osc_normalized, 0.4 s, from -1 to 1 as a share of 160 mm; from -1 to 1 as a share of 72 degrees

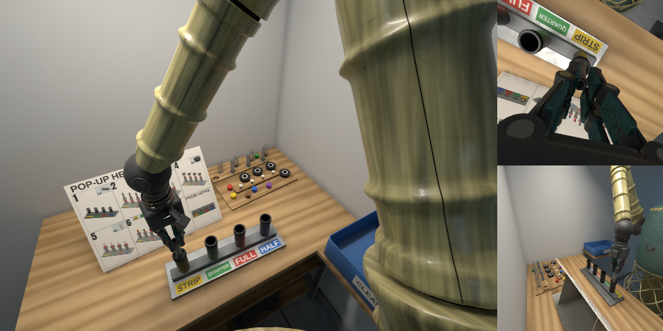R 506 26 203, 0 0 -100, -26 96 0, 13. Base. Camera 128 -33 712, 72 -30 -63, -38 -93 0

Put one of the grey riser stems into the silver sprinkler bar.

[0.003, 0.001, -0.295, 0.000, 0.000, 0.000, 0.88, 0.000, 0.000, 0.000]
